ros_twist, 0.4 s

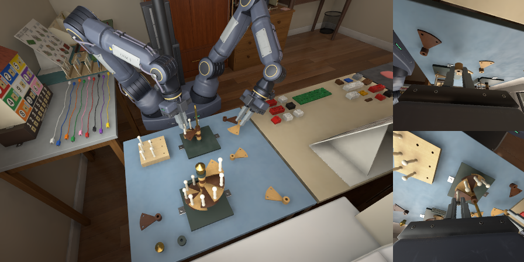R 410 -56 873, 14 10 -98, -50 87 1, 9. L 428 186 812, 8 -60 -80, 99 14 0, 18. Base. Camera 919 -126 1363, -67 16 -72, 32 94 -9

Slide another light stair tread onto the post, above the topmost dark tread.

right_twist: {linear: {x: 0.000, y: 0.001, z: 0.001}, angular: {x: 0.02, y: 0.00, z: 0.00}}
right_gripper: {position: 0.022}
left_twist: {linear: {x: -0.003, y: -0.060, z: 0.093}, angular: {x: -0.01, y: 0.01, z: 0.17}}
left_gripper: {position: 0.000}
cmd_vel: {linear: {x: 0.000, y: 0.000}, angular: {z: 0.000}}
